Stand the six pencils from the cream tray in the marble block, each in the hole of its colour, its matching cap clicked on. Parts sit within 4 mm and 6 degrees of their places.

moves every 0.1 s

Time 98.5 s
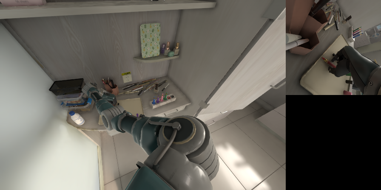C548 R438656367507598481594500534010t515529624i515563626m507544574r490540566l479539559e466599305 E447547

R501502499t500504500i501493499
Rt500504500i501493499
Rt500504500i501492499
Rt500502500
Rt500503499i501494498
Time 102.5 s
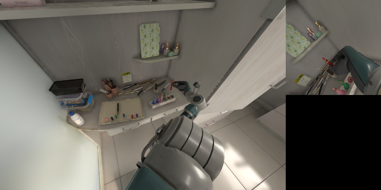C548 R557611381425526561563499577001t516534625i516557626m507544567r490541559l478540554e519635284 E447547

R501539500
R499538500t501507498
R499532499t501508497i501493498m500500499
R500522499t501507498i501494499m500500498r500501499l500501499e496500499
R500514499t501505499i501495499m500500499
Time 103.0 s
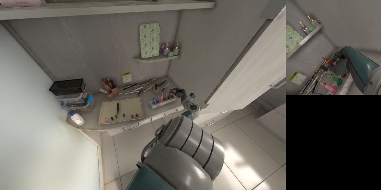C548 R558630381425521562563499577001t516535624i516557626m507544566r490542559l478540554e517636280 E447547

R499506499r499500500l501500500
Rt500505499m499500501
Rl501499501
hold
hold
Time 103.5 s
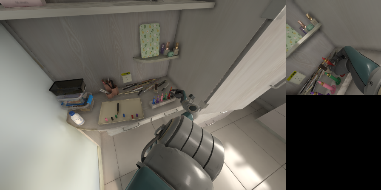C548 R558631381425521562563499577001t516534625i516557626m506544567r489541559l479540554e516636280 E447547

hold
hold
R499500500
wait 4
R500500499500500501500
R500502500499500501500
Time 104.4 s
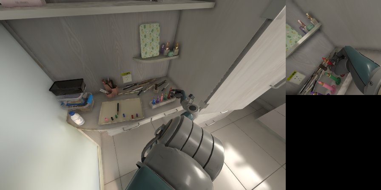C548 R557632381424521562563499577001t516534625i516557626m506544567r489541559l479540554e516636280 E447547

R500504500
R500505500
R500505499
R500504499
R500503499
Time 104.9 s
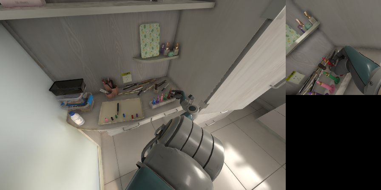C548 R557634381424521562563500577001t516534625i516557626m506544567r489541559l479540554e516636280 E447547

R500503499
R500503499
R500502499
R499502499
R499502499
